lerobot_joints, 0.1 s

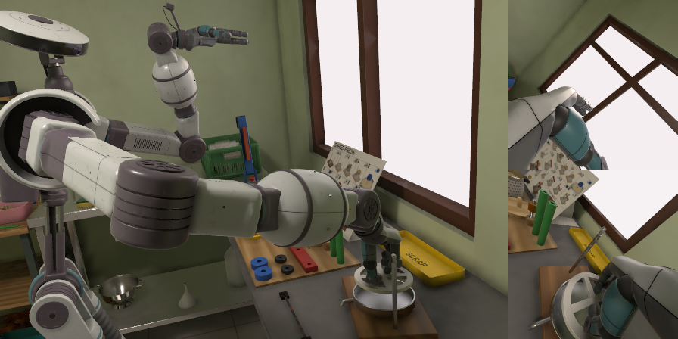R joints 78 74 -87 90 79 -36 0, 688 -531 88, 1 -8 -100, 95 32 -2, 13, tips 24 35 133, 26 80 136, 9 56 79. L joints 74 16 -16 134 17 -110 112, 610 95 720, 71 -68 -17, -69 -72 3, 119, tips 21 14 152, 30 -130 154, 6 -130 154. Torso joints 556. Base. Camera 109 -1245 631, 35 90 -26, 92 -38 -11
{"right_j1.pos": 78.3, "right_j2.pos": 73.9, "right_j3.pos": -86.7, "right_j4.pos": 90.5, "right_j5.pos": 78.7, "right_j6.pos": -36.4, "right_j7.pos": 0.5, "right_grip.pos": 11, "right_thumb_x.pos": 23.8, "right_thumb_y.pos": 34.7, "right_thumb_z.pos": 133.4, "right_index_x.pos": 26.0, "right_index_y.pos": 79.5, "right_index_z.pos": 135.6, "right_middle_x.pos": 8.6, "right_middle_y.pos": 55.8, "right_middle_z.pos": 78.9, "left_j1.pos": 74.4, "left_j2.pos": 16.4, "left_j3.pos": -16.4, "left_j4.pos": 134.0, "left_j5.pos": 17.4, "left_j6.pos": -109.7, "left_j7.pos": 111.6, "left_grip.pos": 100, "left_thumb_x.pos": 21.4, "left_thumb_y.pos": 13.5, "left_thumb_z.pos": 151.9, "left_index_x.pos": 29.9, "left_index_y.pos": -129.6, "left_index_z.pos": 153.6, "left_middle_x.pos": 5.8, "left_middle_y.pos": -130.1, "left_middle_z.pos": 154.5, "t1.pos": 555.5, "forward.pos": 0.0, "left.pos": 0.0, "turn_left.pos": 0.0}

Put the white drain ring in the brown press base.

{"right_j1.pos": 77.8, "right_j2.pos": 73.6, "right_j3.pos": -86.8, "right_j4.pos": 90.2, "right_j5.pos": 78.5, "right_j6.pos": -35.9, "right_j7.pos": 0.7, "right_grip.pos": 0, "right_thumb_x.pos": 24.4, "right_thumb_y.pos": 42.5, "right_thumb_z.pos": 130.4, "right_index_x.pos": 27.1, "right_index_y.pos": 73.2, "right_index_z.pos": 132.9, "right_middle_x.pos": 8.6, "right_middle_y.pos": 55.7, "right_middle_z.pos": 79.0, "left_j1.pos": 74.3, "left_j2.pos": 16.4, "left_j3.pos": -16.4, "left_j4.pos": 134.0, "left_j5.pos": 17.3, "left_j6.pos": -109.7, "left_j7.pos": 111.6, "left_grip.pos": 100, "left_thumb_x.pos": 21.3, "left_thumb_y.pos": 13.5, "left_thumb_z.pos": 151.9, "left_index_x.pos": 29.9, "left_index_y.pos": -129.5, "left_index_z.pos": 153.6, "left_middle_x.pos": 5.8, "left_middle_y.pos": -130.0, "left_middle_z.pos": 154.5, "t1.pos": 555.6, "forward.pos": 0.0, "left.pos": -0.1, "turn_left.pos": 0.0}
